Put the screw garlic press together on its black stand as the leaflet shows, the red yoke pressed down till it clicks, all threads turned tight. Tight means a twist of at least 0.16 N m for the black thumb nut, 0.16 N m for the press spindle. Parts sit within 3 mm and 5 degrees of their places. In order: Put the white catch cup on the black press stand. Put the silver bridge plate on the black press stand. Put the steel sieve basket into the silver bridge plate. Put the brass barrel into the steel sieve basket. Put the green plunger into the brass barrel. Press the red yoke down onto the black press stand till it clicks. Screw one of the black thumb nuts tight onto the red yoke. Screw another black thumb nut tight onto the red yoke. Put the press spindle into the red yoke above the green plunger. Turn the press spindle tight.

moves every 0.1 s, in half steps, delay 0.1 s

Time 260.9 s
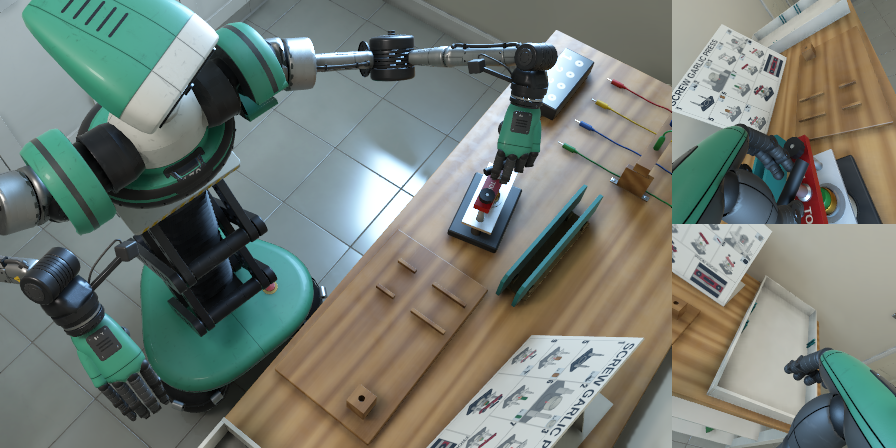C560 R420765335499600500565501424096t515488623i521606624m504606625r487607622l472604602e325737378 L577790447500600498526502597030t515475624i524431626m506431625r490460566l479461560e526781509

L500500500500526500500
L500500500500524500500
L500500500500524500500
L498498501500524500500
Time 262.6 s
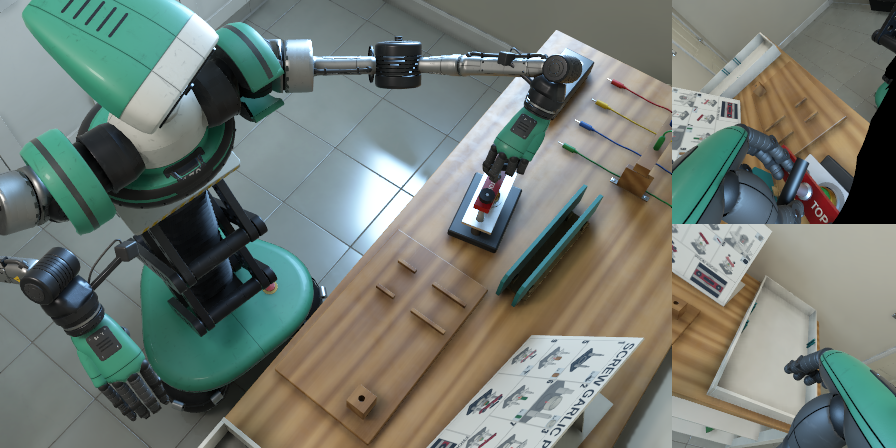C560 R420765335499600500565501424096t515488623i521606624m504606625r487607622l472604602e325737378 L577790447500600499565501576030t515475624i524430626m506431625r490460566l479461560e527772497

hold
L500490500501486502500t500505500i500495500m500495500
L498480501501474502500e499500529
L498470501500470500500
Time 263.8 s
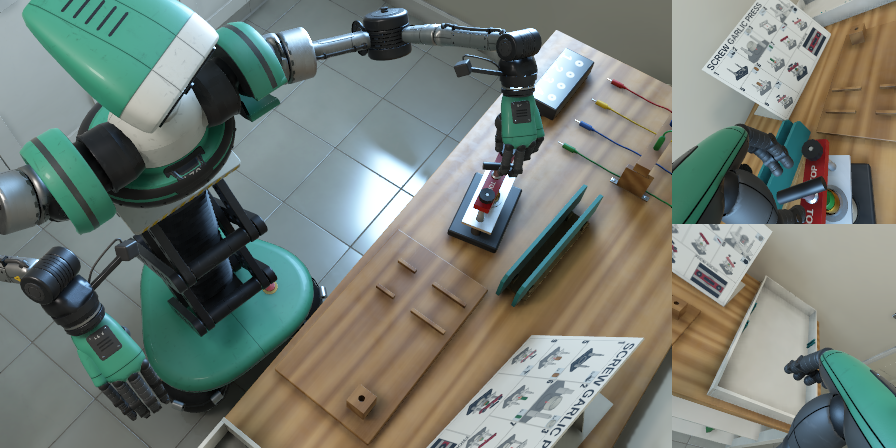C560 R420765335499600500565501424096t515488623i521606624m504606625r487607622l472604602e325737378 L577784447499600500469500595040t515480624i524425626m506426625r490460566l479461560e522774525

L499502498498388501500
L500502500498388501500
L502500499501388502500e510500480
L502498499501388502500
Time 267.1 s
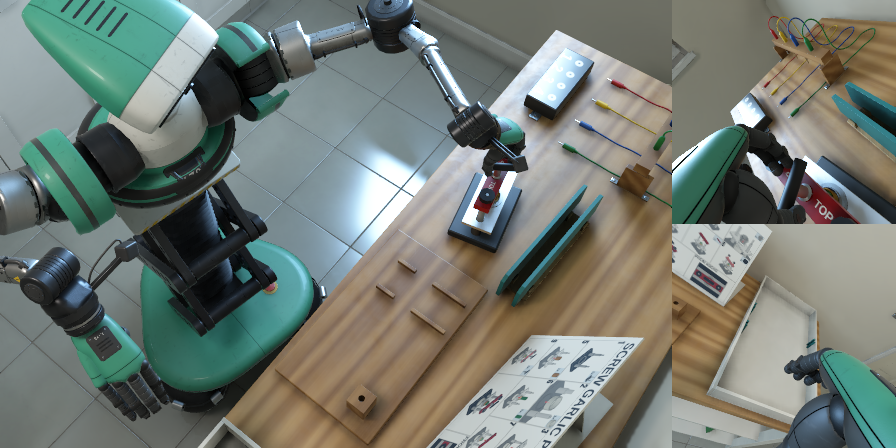C560 R420765335499600500565501424096t515488623i521606624m504606625r487607622l472604602e325737378 L576790449500600500421500439040t515480624i524425626m506426625r490460566l479461560e524756512

L500500500500530500500
L500498500500530500500
L500498500500530500500
L501498502500530500500
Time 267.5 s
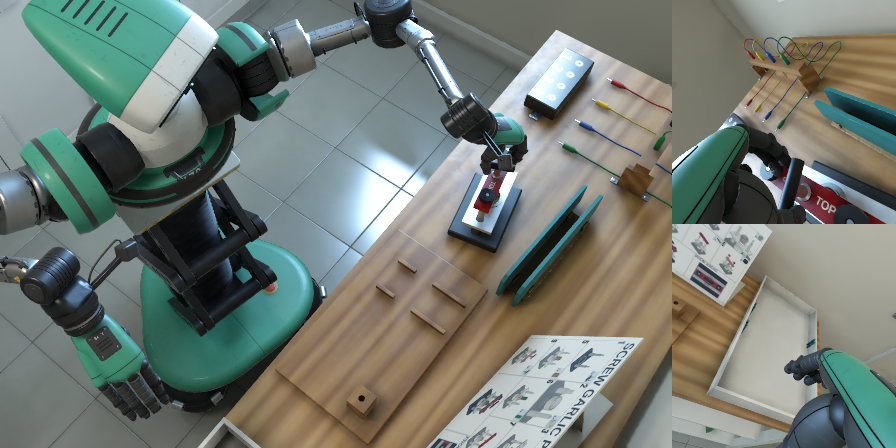C560 R420765335499600500565501424096t515488623i521606624m504606625r487607622l472604602e325737378 L576790449501600500410501456040t515480624i524425626m506426625r490460566l479461560e523758517

L501500502500530500500
L502500499500530500500
L502500499500530500500
L500498500498530501500
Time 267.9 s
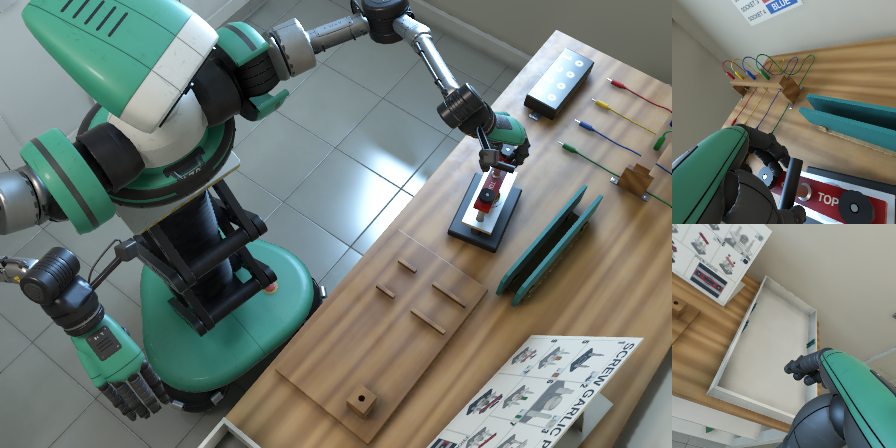C560 R420765335499600500565501424096t515488623i521606624m504606625r487607622l472604602e325737378 L577791449501600500403501476040t515480624i524425626m506426625r490460566l479461560e522760522

L501500502498530501500
L500500500499530498500
L502500499499530498500
L502498499500530500500
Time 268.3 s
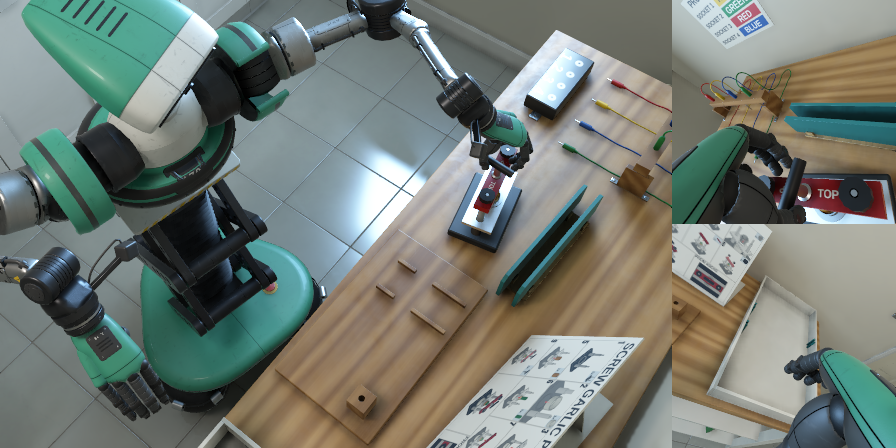C560 R420765335499600500565501424096t515488623i521606624m504606625r487607622l472604602e325737378 L577791449501600500400501497040t515480624i524425626m506426625r490460566l479461560e520763526

L502498499500530500500
L502500499500528500500
L500500500500530500500
L500500500500530500500
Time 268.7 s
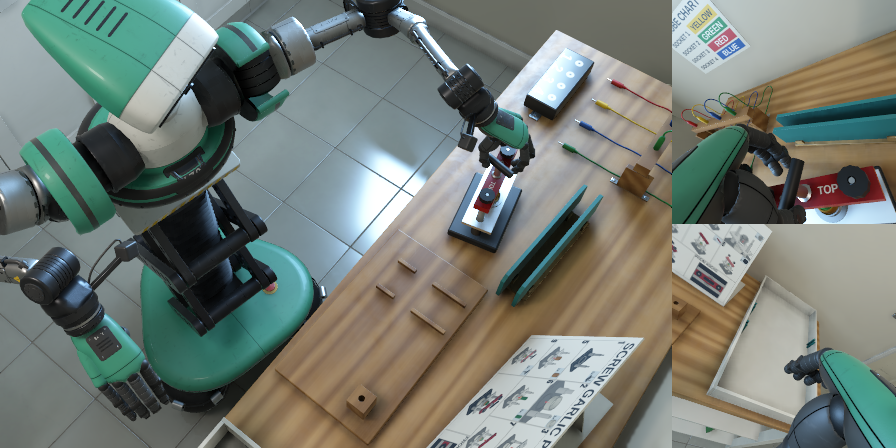C560 R420765335499600500565501424096t515488623i521606624m504606625r487607622l472604602e325737378 L577791448501600500402501517040t515481624i524425626m506426625r490460566l479461560e519764529

L500500500498530501500
L502498499498530501500
L502498499500530500500
L502498499500530500500
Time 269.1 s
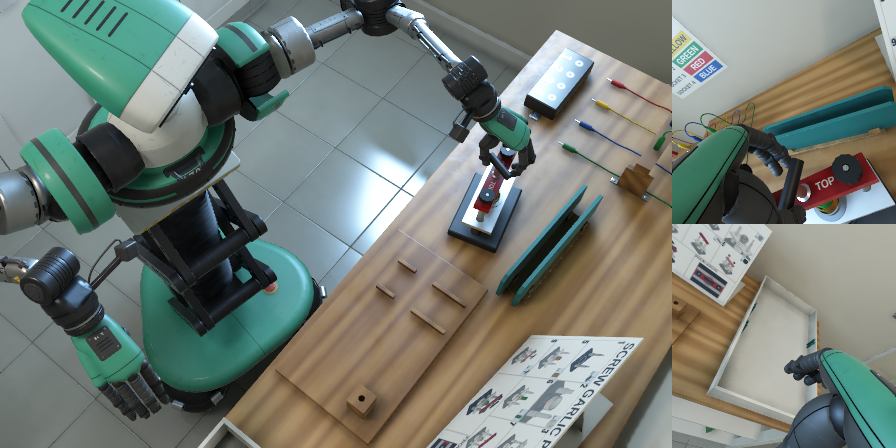C560 R420765335499600500565501424096t515488623i521606624m504606625r487607622l472604602e325737378 L577790448501600500407501538040t515481624i524425626m506426625r490460566l479461560e518766532

L500500500500530500500
L500500500500530500500
L500500500499530498500
L502498499498530501500
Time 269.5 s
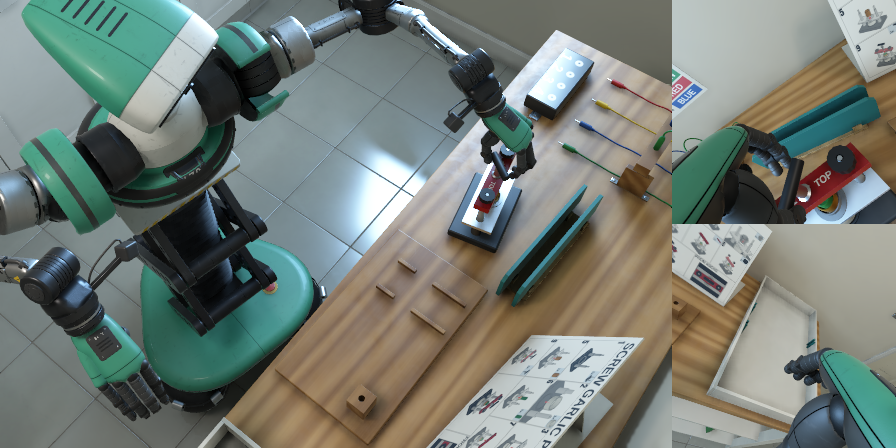C560 R420765335499600500565501424096t515488623i521606624m504606625r487607622l472604602e325737378 L577791448501600500417500556040t515481624i524425626m506426625r490460566l479461560e517766533

L502500499498530501500
L501498497500530500500
L499500498500530500500
L499498498500530500500
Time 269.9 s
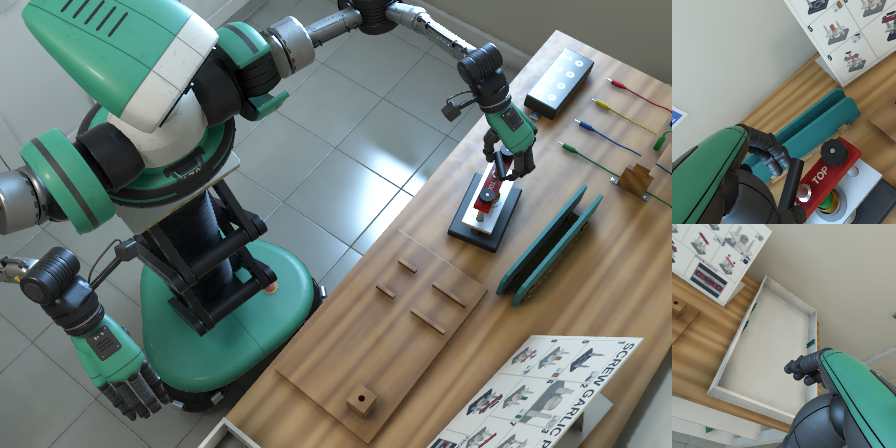C560 R420765335499600500565501424096t515488623i521606624m504606625r487607622l472604602e325737378 L578790448501600500431500572040t515481624i524425626m506426625r490460566l479461560e517767533

L502500499500530500500
L501498497500530500500
L499500498500530500500
L499500498500530500500
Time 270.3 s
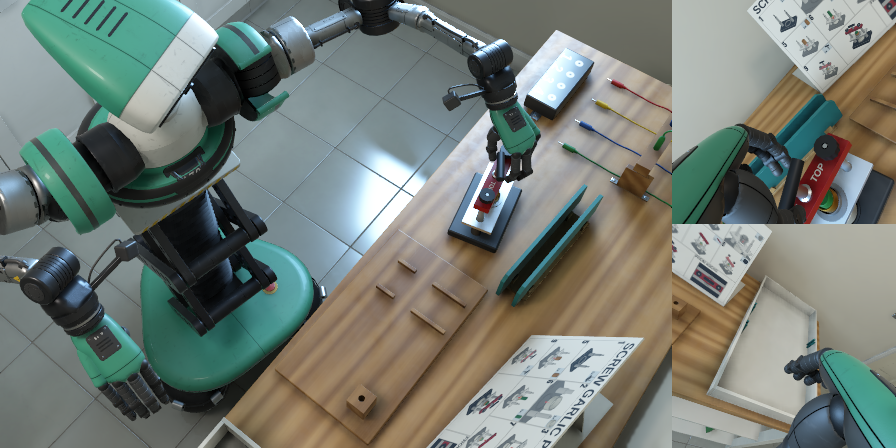C560 R420765335499600500565501424096t515488623i521606624m504606625r487607622l472604602e325737378 L578790447501600500447500585040t515481624i524425626m506426625r490460566l479461560e518766532

L500500500500530500500
Re500502500 L502498499498530501500e503488492
L499498498498530501500
L499496498499528498500
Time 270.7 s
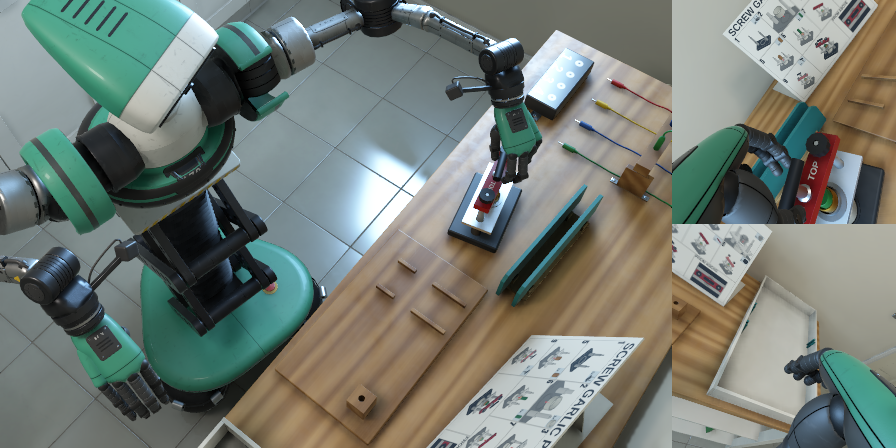C560 R420765335499600500565501424096t515488623i521606624m504606625r487607622l472604602e325737378 L578791447501600500466500594040t515481624i524425626m506426625r490460566l479461560e519765531

L499500498500530500500
L502500499500530500500
L502500499500530500500
L500500500500530500500
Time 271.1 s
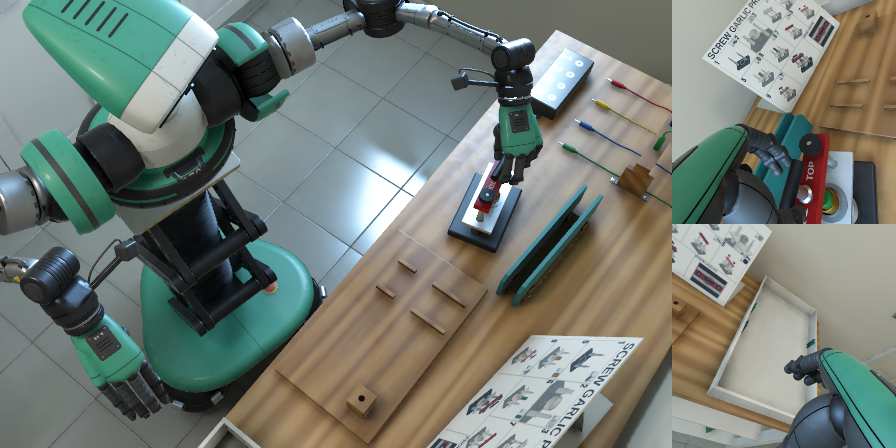C560 R420765335499600500565501424096t515488623i521606624m504606625r487607622l472604602e325737378 L578790447501600500486500599040t515481624i524425626m506426625r490460566l479461560e520763527

L499498498500530500500
L499500498500530500500
L499500498500530500500
L500500500500530500500
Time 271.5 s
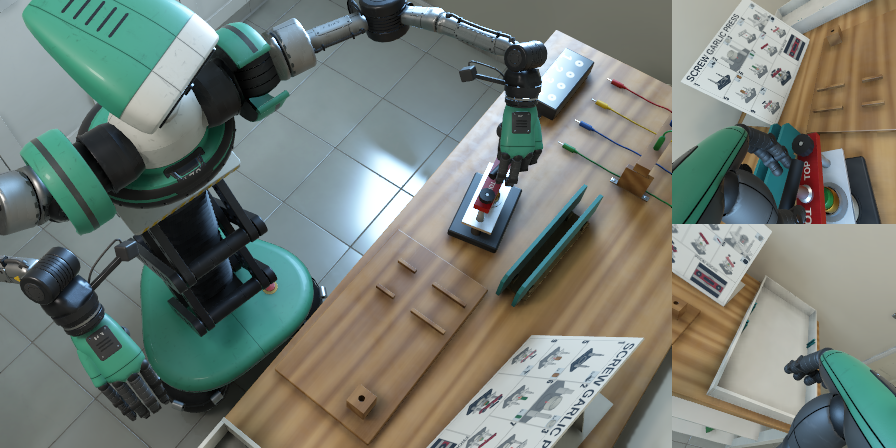C560 R420765335499600500565501424096t515488623i521606624m504606625r487607622l472604602e325737378 L578791447501600500507500600040t515481624i524425626m506426625r490460566l479461560e522762523

L500500500500530500500
L499500498500530500500
L499500498500530500500
L499498498500530500500
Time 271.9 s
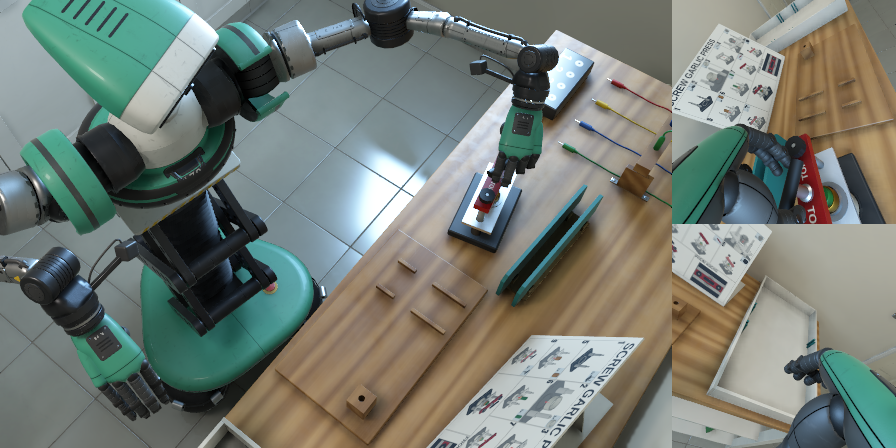C560 R420765335499600500565501424096t515488623i521606624m504606625r487607622l472604602e325737378 L578791447501600500528500596040t515481624i524425626m506426625r490460566l479461560e524761517

L500498500500528500500
L498500501500518500500
hold
hold
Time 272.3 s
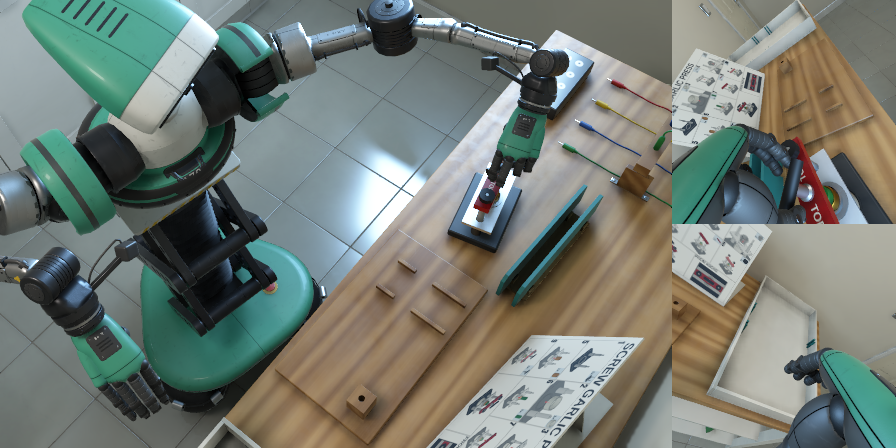C560 R420765335499600500565501424096t515488623i521606624m504606625r487607622l472604602e325737378 L578791446501600499543500590040t515481624i524425626m506426625r490460566l479461560e525760513

hold
hold
Lt500499500i500501500
L500498500500486500500t500494500i500506500m500505500
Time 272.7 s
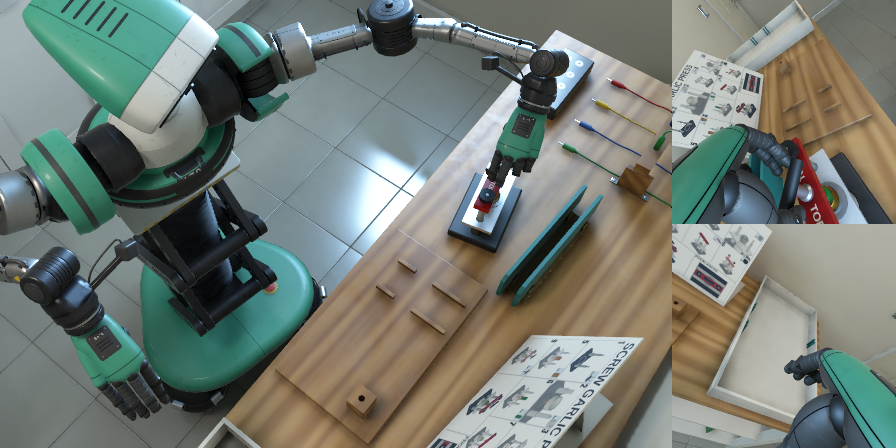C560 R420765335499600500565501424096t515488623i521606624m504606625r487607622l472604602e325737378 L578791447501600499543500590040t515481624i524425626m506426625r490460566l479461560e525760513

L500498500501470502500
L499498503500460500500i500506500m500505500
L498498501500458500500t499496500i500506500m500505500e487502542
L496498502500458500500t499496500i500506500m500505500
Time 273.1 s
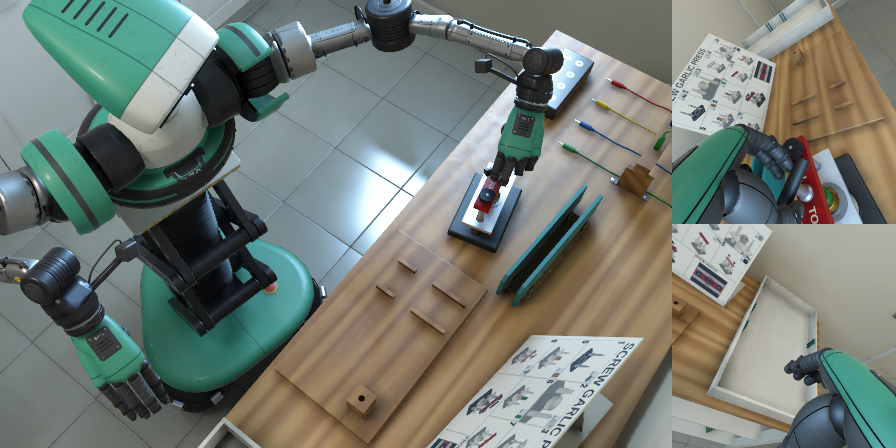C560 R420765335499600500565501424096t515488623i521606624m504606625r487607622l472604602e325737378 L578790447501600500524500597028t516475624i524432626m506431625r490460566l479461560e523761520

L496498502500458500500t500496500i500506500m500505500
L496500502500458500500t500495500i500506500m500505500
L498500501500460500500t500495500i499506500m500505500
L498500501500460500500t500501500i499502500m500505500
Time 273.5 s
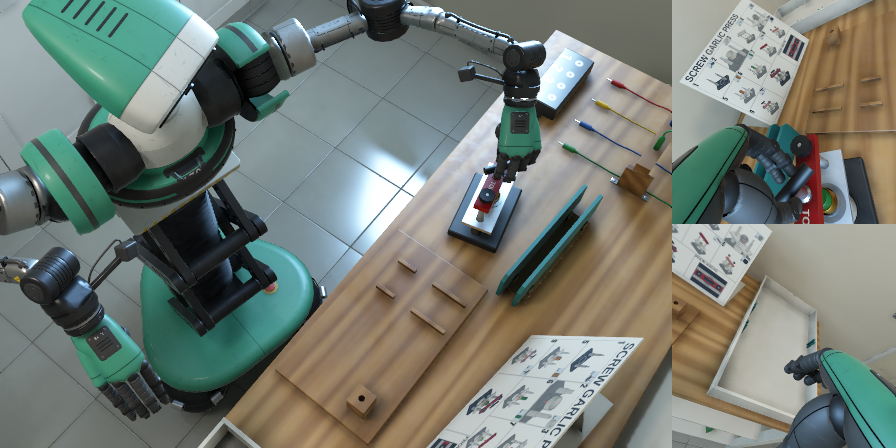C560 R420765335499600500565501424096t515488623i521606624m504606625r487607622l472604602e325737378 L577790447501600500495500600018t515471625i524439626m506438625r490460566l479461560e520763527

L498500501500460500500t500501500m500505500
L498498501500458500500i500500499m500505500
L499498503500462500500m500505500
L500498500500474500500t501494499i500503499m500502499
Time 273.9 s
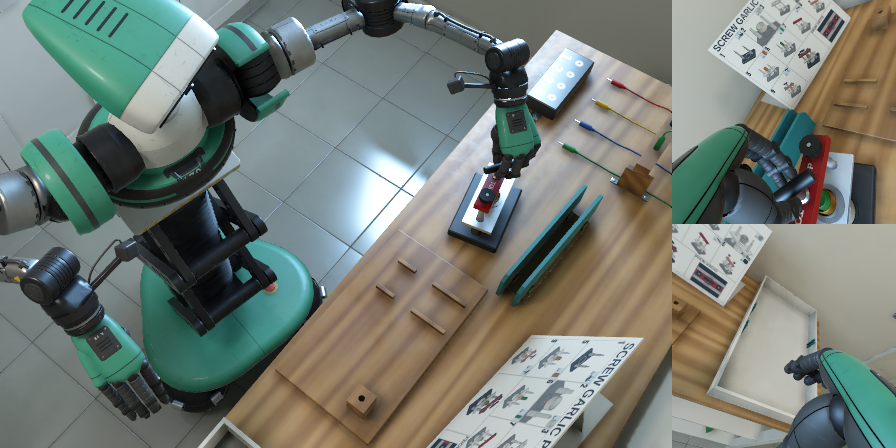C560 R420765335499600500565501424096t515488623i521606624m504606625r487607622l472604602e325737378 L577790447501600500467500594015t515472625i523440625m507443626r490460566l479461560e518765531

Lt501486496i499507498m499504497r500499498l500499498
Lt502479493i498510497m499507495r500500497l501500497
Lt502479493i498510497m499509495r500500497l501500497
Lr500500497l501500497
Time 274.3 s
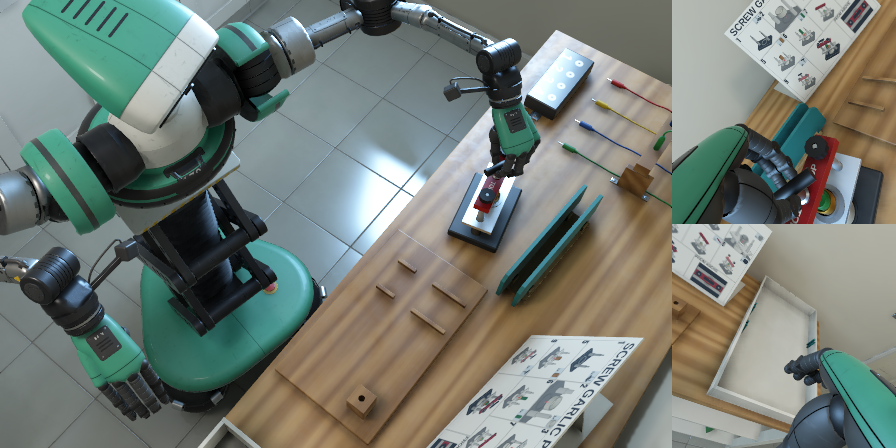C560 R420765335499600500565501424096t515488623i521606624m504606625r487607622l472604602e325737378 L577790447500600500460500592011t515469624i523442625m506443625r490460564l479461558e518765532

Lr500500497
Lr500500497l500500498
Lt501481494i499510496r500500497l500500498
hold
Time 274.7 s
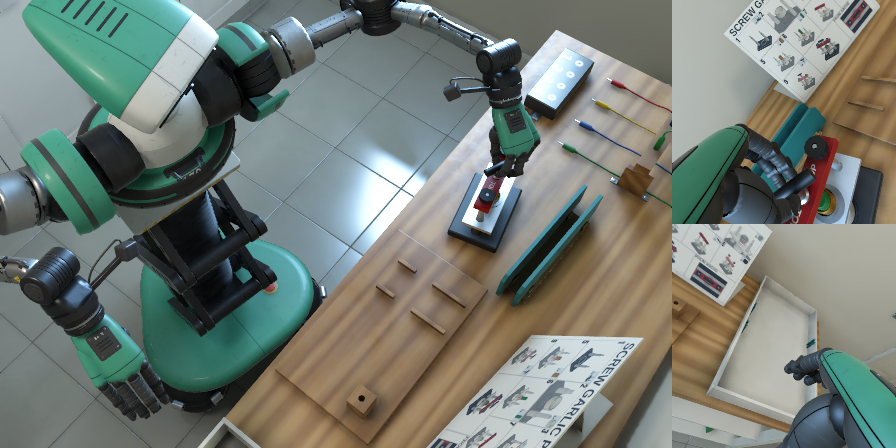C560 R420765335499600500565501424096t515488623i521606624m504606625r487607622l472604602e325737378 L577790447500600500460500592011t515469624i523442625m506443625r490460561l479461555e518765532

L499496503500492500500r500499497l500499498
L499492503500478500500
L499490503499466498500
L501488502499462498500t503480494r499499499l500499499
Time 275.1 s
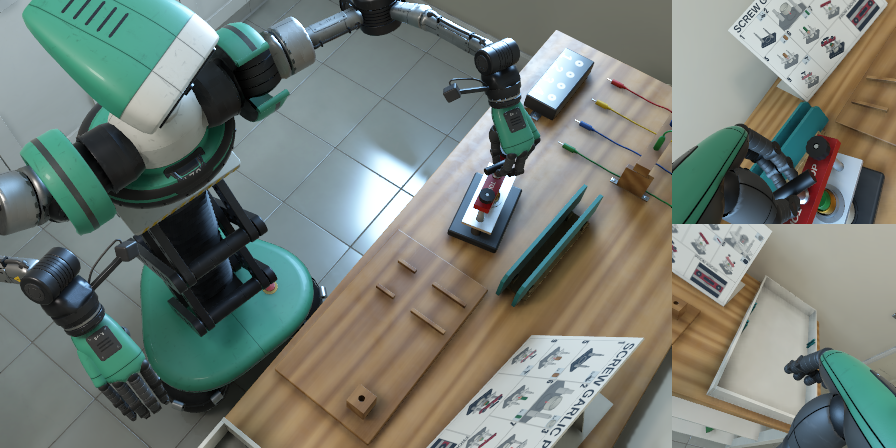C560 R420765335499600500565501424096t515488623i521606624m504606625r487607622l472604602e325737378 L577789447500600500452500588011t514469624i524443625m506443625r490459558l479460552e518766533

L501488502500462500500
L500488500500462500500
L499492503500462500500r500499499l500499499
L499488503500462500500
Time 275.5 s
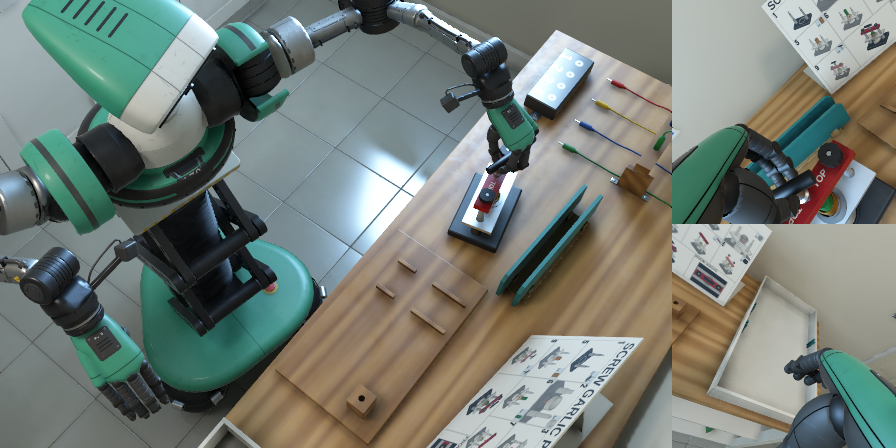C560 R420765335499600500565501424096t515488623i521606624m504606625r487607622l472604602e325737378 L577788447501600500431501572010t513469624i524444625m506442625r490459557l478459552e517766533

L500486504500460500500
L498498501500510500500t506482494m499513494r500499499
hold
hold
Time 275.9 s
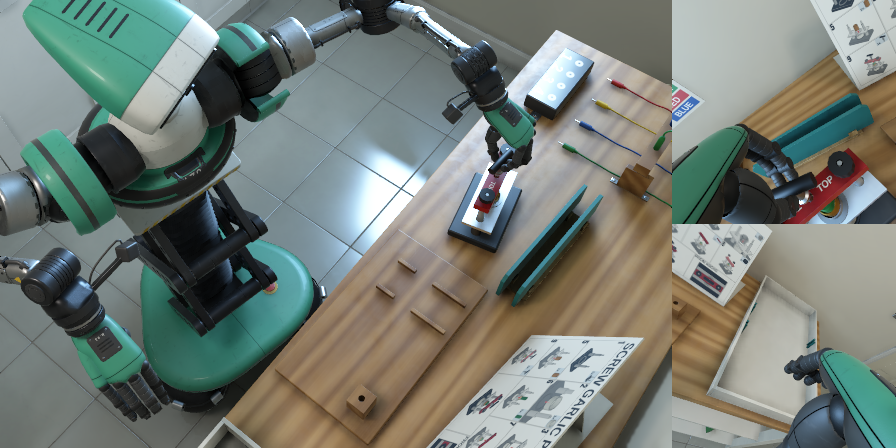C560 R420765335499600500565501424096t515488623i521606624m504606625r487607622l472604602e325737378 L577787447501600499425501566011t514469625i524444625m506443625r490458556l478458551e517766533

Lt503480493m500509496
hold
hold
hold
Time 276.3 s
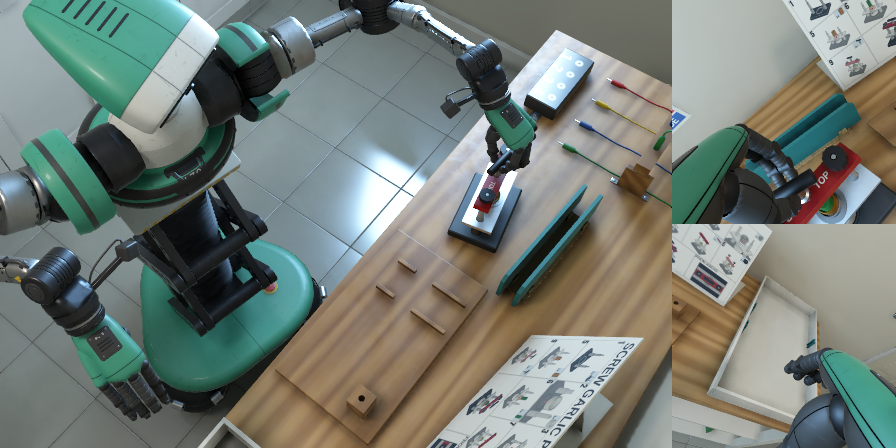C560 R421765335499600500565501424096t515488623i521606624m504606625r487607622l472604602e325737378 L577788447501600499427501568011t515468624i524443625m507443625r490457556l478458551e517766533

hold
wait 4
L497498499499516498500
L496498497499532498500
L496498497500542500500
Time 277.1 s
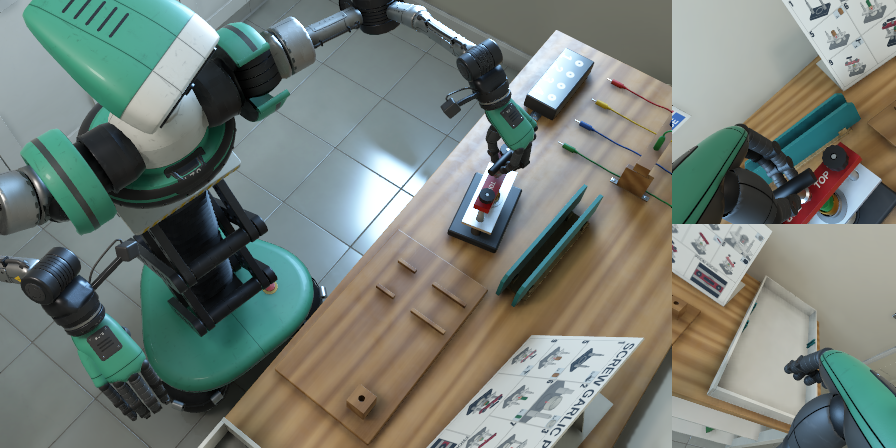C560 R421765335499600500565501424096t515488623i521606624m504606625r487607622l472604602e325737378 L577788447501600499431501572011t515468624i524443625m507443625r490457556l478458551e517766533

L496500497500542500500
L496500497500542500500
L496498497500540500500
L496498497500540500500
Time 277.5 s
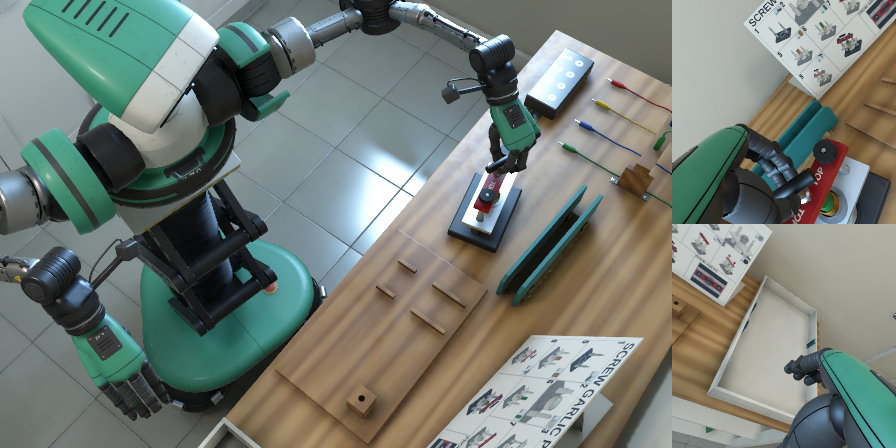C560 R421765335499600500565501424096t515488623i521606624m504606625r487607622l472604602e325737378 L577788447501600499454501589010t515469624i524443625m507443625r490457556l478458551e518766532

L496498497498540501500
L496498497498542501500
L496498497500540500500
L496498497500526500500
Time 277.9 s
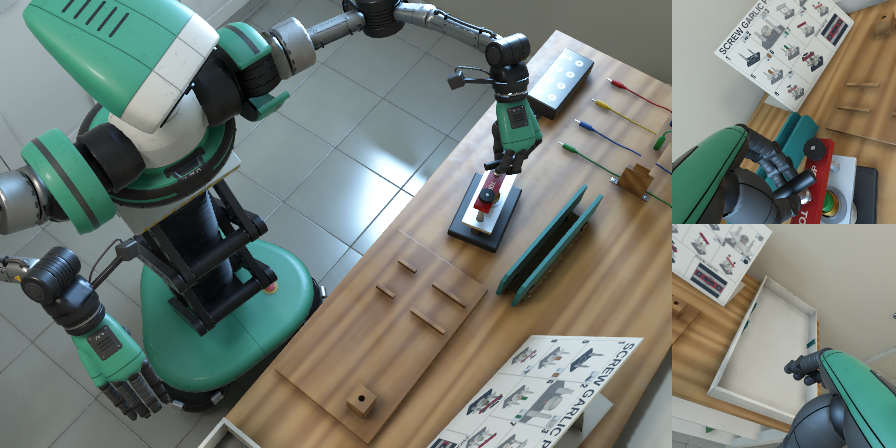C560 R421765335499600500565501424096t515488623i521606624m504606625r487607622l472604602e325737378 L577788447500600499480501598011t515469624i524443625m507443625r490457556l478458551e520765528

hold
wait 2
Lt501490498i499505499m499505498
Lt500501500i500501500m500501500
Li500499500m500499500
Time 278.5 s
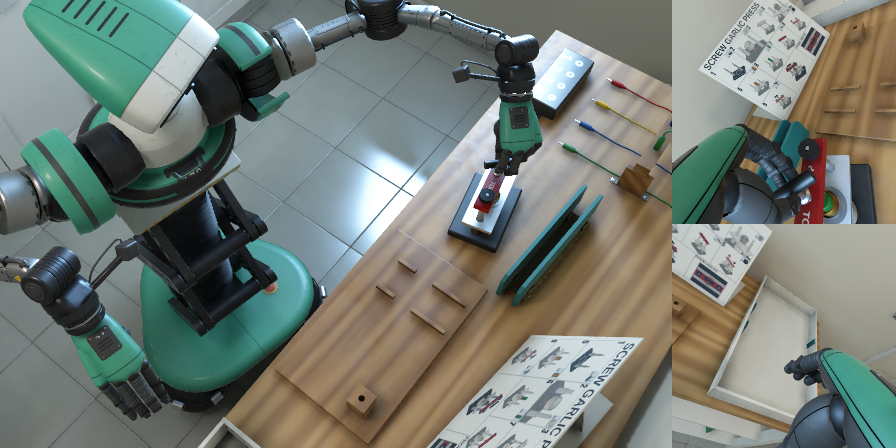C560 R421765335499600500565501424096t515488623i521606624m504606625r487607622l472604602e325737378 L577788447500600498488502599011t515470625i524443625m506444625r490457556l478458551e520764527

L497500499t500501500i500498500m500498500
Lt501501500i500497500m500497500
Li500497500m500497500
Lt501507499i500490500m500489500r500501504l500501503
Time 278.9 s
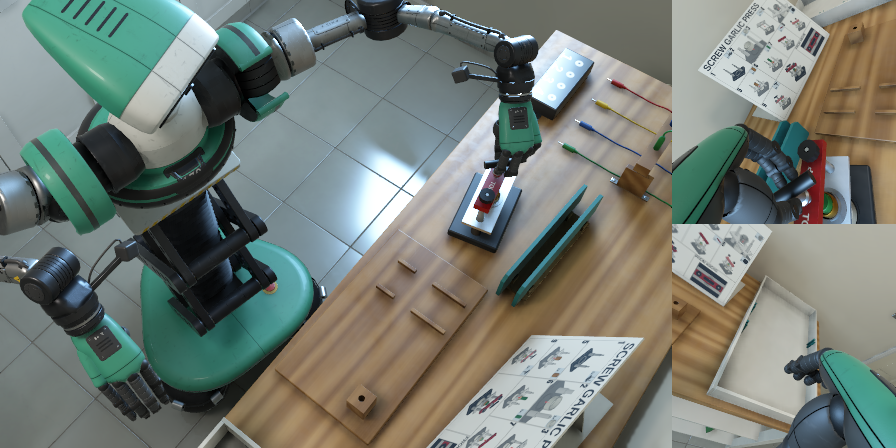C560 R420765335499600500565501424096t515488623i521606624m504606625r487607622l472604602e325737378 L576788446500600499488501599017t515473625i524441625m506441625r490457556l478458551e520764527

Lt500511499i500485500m500485500r500501503
Lt500515500i500482501m500481500r500502507l501502506
Lt500510500i500486500r500501504l500501503
Lt500505500l500500503
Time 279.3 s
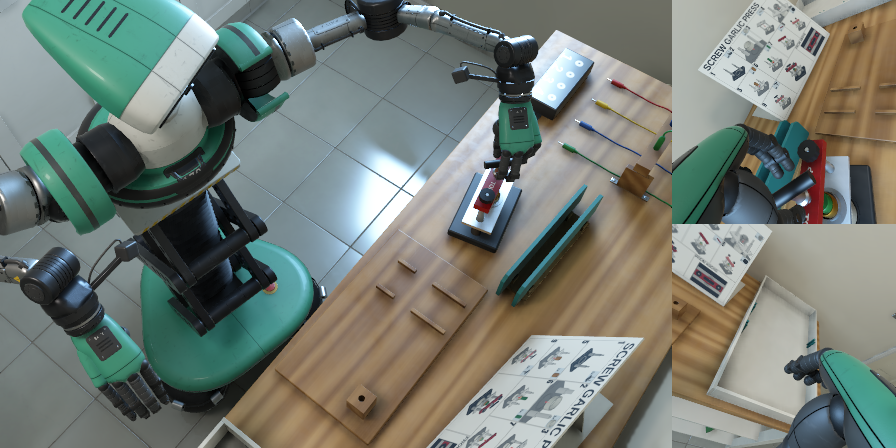C560 R420765335499600500565501424096t515488623i521606624m504606625r487607622l472604602e325737378 L577788446500600499488501599047t515485624i524424626m507423626r490459561l478460556e520764527

Lm500497500r500500502l500500502
Lr500500502
Lr500500502
Lr500500502l501500501
L499500503501500497500
